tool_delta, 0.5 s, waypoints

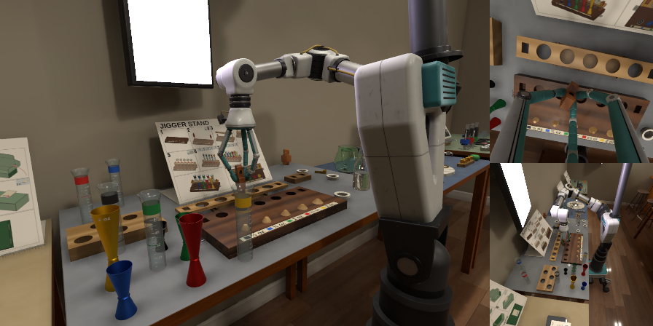R -16 204 737, -1 100 -2, 95 2 30, 13, tips 0 -18 199, 6 8 197, -6 8 197. Base. Camera 308, -1 21 98, 100 3 0

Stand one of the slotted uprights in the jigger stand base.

R428387516502499465487t500512497i494492497m506492497 B500500500
